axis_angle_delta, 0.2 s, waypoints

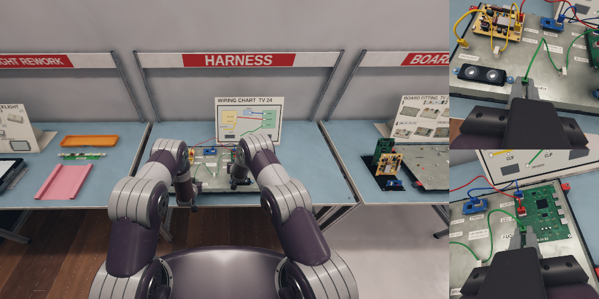R 614 -66 92, 72 0 -69, -1 -100 -1, 12. L 513 146 78, 72 0 -69, 0 -100 0, 12. Base. Camera 22 -1 906, 65 -1 -76, -1 -100 0

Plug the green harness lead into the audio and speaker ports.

right position: 0.1 0.0 -0.4; rotation: 0.45 0.05 0.89 0.6; gripper: 0.0
left position: 0.1 0.0 -0.3; rotation: -0.49 -0.01 0.87 0.5; gripper: 0.0
base: 0.0 0.0 0.0
